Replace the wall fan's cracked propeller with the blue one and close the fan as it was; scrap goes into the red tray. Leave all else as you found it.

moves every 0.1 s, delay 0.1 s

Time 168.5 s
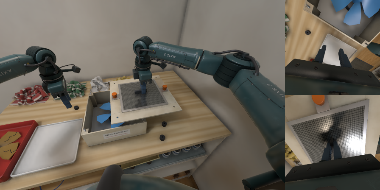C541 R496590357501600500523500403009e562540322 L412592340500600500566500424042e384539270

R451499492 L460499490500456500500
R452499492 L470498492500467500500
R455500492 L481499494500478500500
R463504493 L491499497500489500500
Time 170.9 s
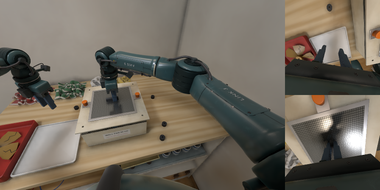C541 R466599352500600500524500403009e534544319 L398592337500600500595500469042e379539264

R500506500
R500504500
R500502500
hold
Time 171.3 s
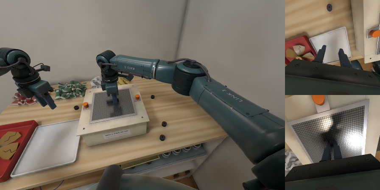C541 R466601352500600500524500403009e534545319 L398592337500600500595500469042e379539264

hold
hold
R500500499
R500502499
R500504500
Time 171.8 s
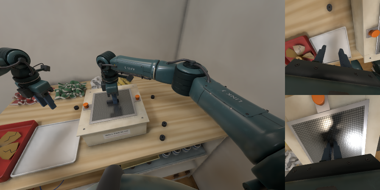C541 R466602352500600500524500403009e534546319 L398592337500600500595500469042e379539264

R500505500
R500504500
R500502500
R500501500
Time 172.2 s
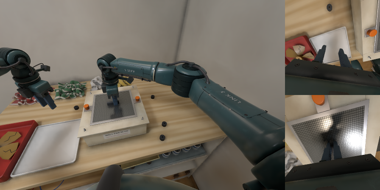C541 R466604352500600500524500403009e534547319 L398592337500600500595500469042e379539264

hold
hold
R500502500501500500525
hold
hold
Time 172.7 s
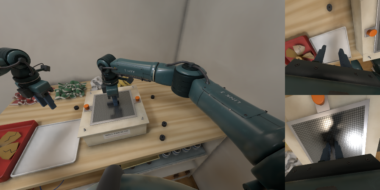C541 R466605352500600500524500403023e534547319 L398592337500600500595500469042e379539264

hold
hold
hold
R500499500
R500494500
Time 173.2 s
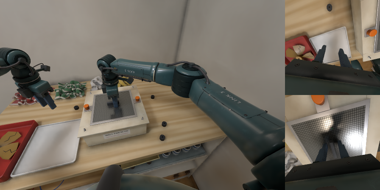C541 R466605352500600501524501403034e534547319 L398592337500600500595500469042e379539264

R500487500
R500477500
R500471500
R500475500
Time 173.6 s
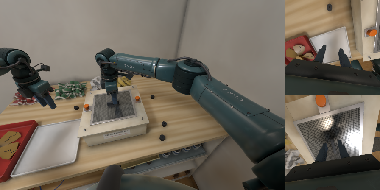C541 R466596352500600501524501403034e534542320 L398592337500600500595500469042e379539264

R500483500
R499492500
hold
R500500499
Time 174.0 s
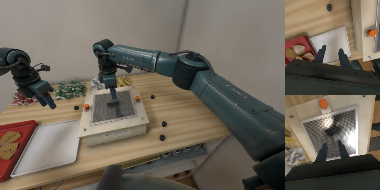C541 R466591352500600501524501403034e533540319 L398592337500600500595500469042e379539264

hold
hold
B500499501
B499496506
B498490517
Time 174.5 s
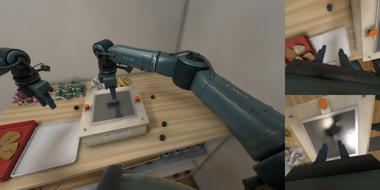C541 R466591352500600501524501403034e534540320 L398592337500600500595500469042e379539263

B497482529
B497476540
B496471547
B495468552
